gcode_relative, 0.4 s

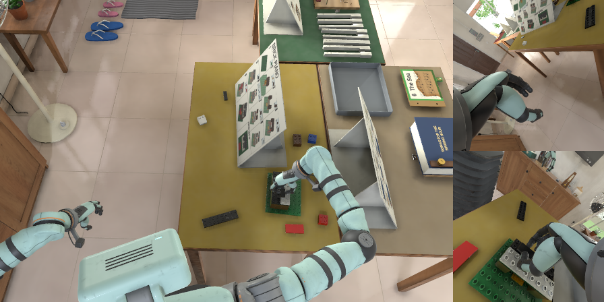R 426 -423 863, -20 0 -98, 29 95 -5, 5, tips 15 26 90, 15 50 91, 5 37 58. L 447 201 917, 0 0 -100, -82 57 0, 39, tips 12 -13 104, 18 -65 105, 3 -65 105. Base. Camera -40 -119 2014, 50 -11 -86, -22 -98 0

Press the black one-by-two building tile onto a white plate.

T1 G91 G1 X0.7 Y-6.0 Z-11.0 A0.0 B0.0 C-0.2 S2.3
T2 G91 G1 X0.0 Y0.0 Z0.0 A0.0 B0.0 C0.0 S39.2
